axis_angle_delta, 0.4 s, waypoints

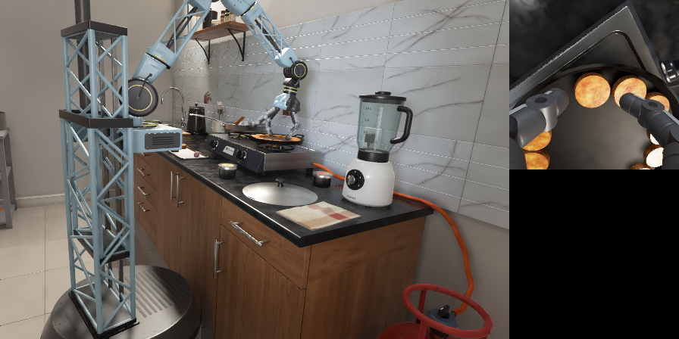R 601 -229 1001, -14 8 -99, -64 76 15, 55, tips 0 -40 176, 30 122 159, 0 38 178, -30 122 159. Base. Camera -464 -1168 1157, 68 69 -23, 72 -69 7

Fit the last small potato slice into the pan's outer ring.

position: -2.2 6.1 7.8; rotation: -0.04 -0.02 -1.00 14.1; gripper: 5.7; thumb: 0.0 -0.1 0.0; index: 0.0 0.3 -0.3; middle: 0.0 0.1 0.0; ring: 0.0 0.2 -0.2
